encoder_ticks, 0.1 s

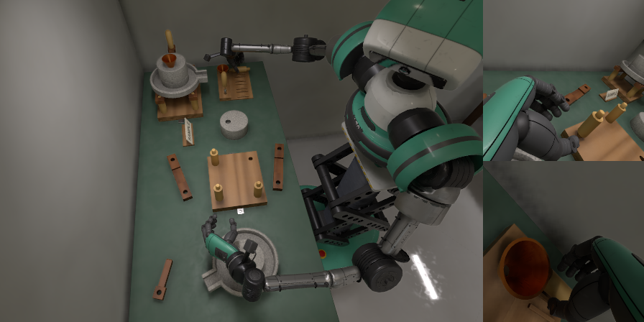R joints 27 56 -9 59 14 -92 68, 365 -696 37, -34 2 -94, -7 -100 0, 39, tips 15 20 124, 21 74 126, 4 73 125, -12 74 121, -27 76 109. L joints 29 29 -10 81 96 -68 1, 547 147 156, -24 -86 -44, -95 29 -5, 36, tips 15 -21 125, 21 -72 125, 4 -72 125, -12 -73 122, -28 -75 110. Torso joints 258. Base. Camera 548 490 976, -10 -55 -83, -98 17 0
2350,2681,1944,2723,2210,1004,2822,39,15,20,124,21,74,126,4,73,125,-12,74,121,-27,76,109,2383,2382,1934,2964,3142,1276,2058,36,15,-21,125,21,-72,125,4,-72,125,-12,-73,122,-28,-75,110,258,0,0,2048

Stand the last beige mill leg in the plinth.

2358,2670,1939,2699,2206,1022,2821,39,15,20,124,21,74,126,4,73,125,-12,74,121,-27,76,109,2382,2382,1934,2964,3142,1276,2058,36,15,-21,125,21,-72,125,4,-72,125,-12,-73,122,-28,-76,109,258,0,0,2048
